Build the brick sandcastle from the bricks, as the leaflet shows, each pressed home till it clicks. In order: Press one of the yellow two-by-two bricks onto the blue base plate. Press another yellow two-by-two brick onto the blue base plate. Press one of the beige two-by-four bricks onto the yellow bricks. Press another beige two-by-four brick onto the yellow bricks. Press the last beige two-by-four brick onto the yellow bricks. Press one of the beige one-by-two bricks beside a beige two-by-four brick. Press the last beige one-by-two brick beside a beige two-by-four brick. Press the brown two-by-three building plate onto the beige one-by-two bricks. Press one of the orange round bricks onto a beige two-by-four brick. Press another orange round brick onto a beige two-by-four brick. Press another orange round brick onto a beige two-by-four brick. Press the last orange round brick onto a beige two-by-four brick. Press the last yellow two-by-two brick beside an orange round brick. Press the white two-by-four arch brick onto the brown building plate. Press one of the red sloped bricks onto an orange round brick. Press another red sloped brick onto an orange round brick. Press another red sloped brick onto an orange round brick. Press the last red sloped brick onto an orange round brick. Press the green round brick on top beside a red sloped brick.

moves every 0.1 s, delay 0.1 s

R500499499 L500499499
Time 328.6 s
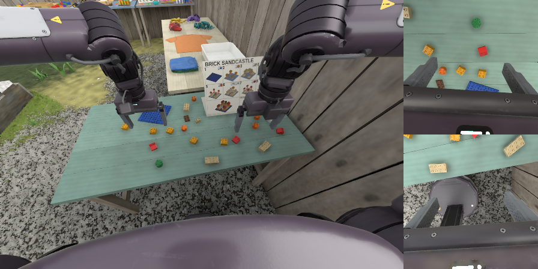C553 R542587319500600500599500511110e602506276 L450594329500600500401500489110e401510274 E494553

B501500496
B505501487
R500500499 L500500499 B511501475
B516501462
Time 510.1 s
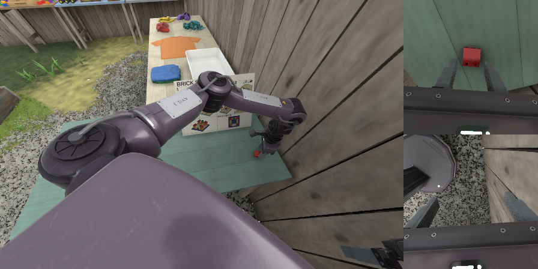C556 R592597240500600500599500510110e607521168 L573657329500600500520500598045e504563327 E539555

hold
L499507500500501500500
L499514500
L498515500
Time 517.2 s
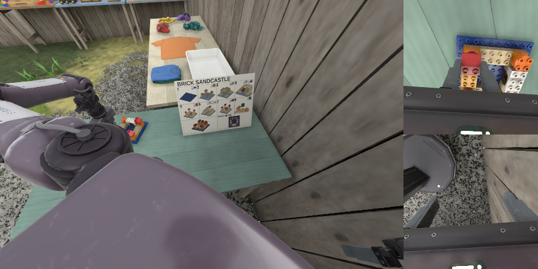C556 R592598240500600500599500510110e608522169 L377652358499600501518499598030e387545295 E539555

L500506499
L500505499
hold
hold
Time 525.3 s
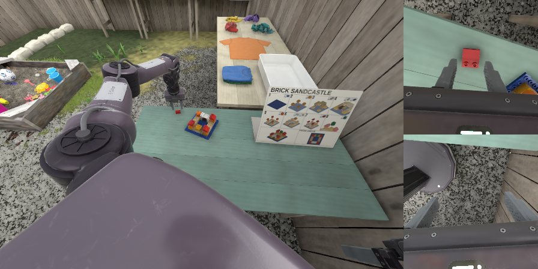C556 R592597240500600500599500510110e608522168 L459657406500600500599500515045e437563340 E539555

hold
hold
L500506498
L500513498
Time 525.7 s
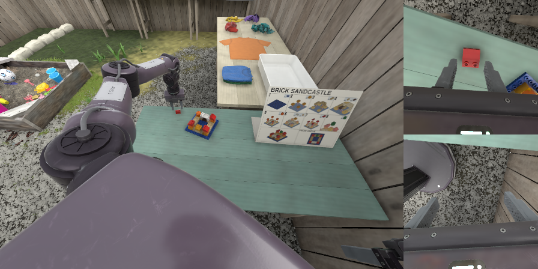C556 R592597240500600500599500510110e608522168 L458658406500600500599500515045e437563340 E539555

L500514498
L500511499
L500506498
hold
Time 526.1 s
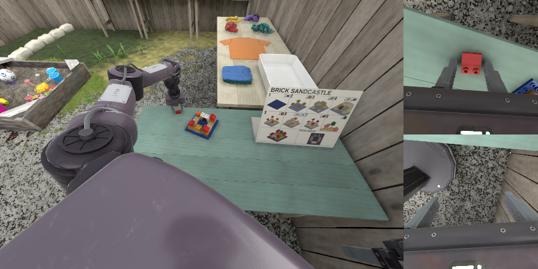C556 R592597240500600500599500510110e608522167 L458664406500600500599500515045e439566340 E539555

hold
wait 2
L500498499500501500460
L500498498500501500460
L500499498500500500460
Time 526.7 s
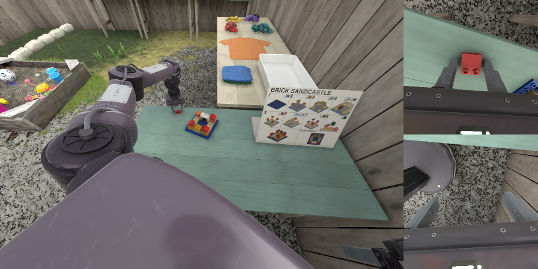C556 R592597240500600500599500510110e608522168 L459664406500600500599500514045e439566340 E539555

hold
L500499498500500500460
hold
L500498499
L500494499
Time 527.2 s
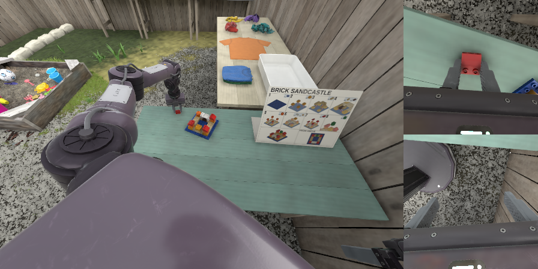C556 R592597240500600500599500510110e608522168 L458664406500600500599500515030e439566340 E539555

L502488498500498500500
L511480494501491500500
L523474490500482500500
L537474485500471500500
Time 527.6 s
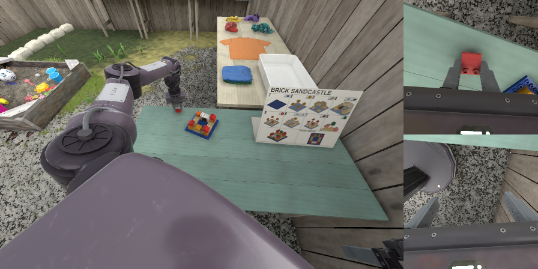C556 R592597240500600500599500510110e608522167 L461659405500600500598500521030e437564339 E539555

L549477482500462500500
L553482480500458500500
L551487481499459500500e522496505
L541497484499467500500e522492505
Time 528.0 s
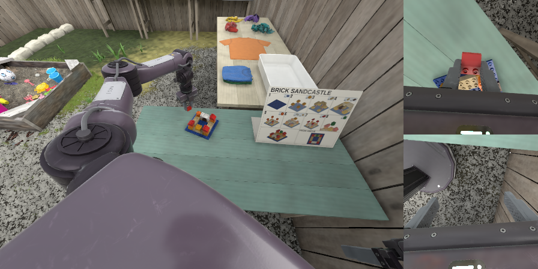C556 R592597240500600500599500510110e608522168 L480649398500600501574500567030e439563340 E539555

L530504489500476500500e519499503
L515505493500487500500e512503501
hold
L499500499500499499500
